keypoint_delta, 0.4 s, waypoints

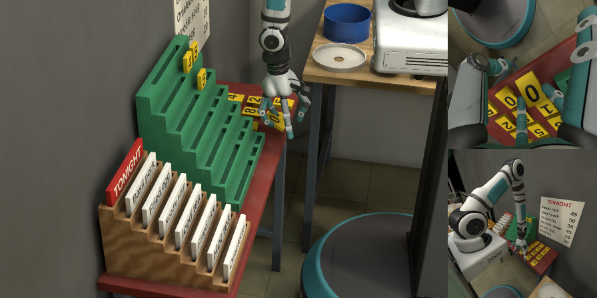R 157 1134 1748, 15 99 -4, -96 15 24, 67, tips 0 -39 145, 105 -34 136, 26 33 146, -27 34 146, -102 -33 139. Base. Camera 1191, -1 58 82, 100 1 0

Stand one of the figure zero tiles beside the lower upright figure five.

R497455487443521512450482508t500500500i493502505m497499499r503499500l501500501 B500500500
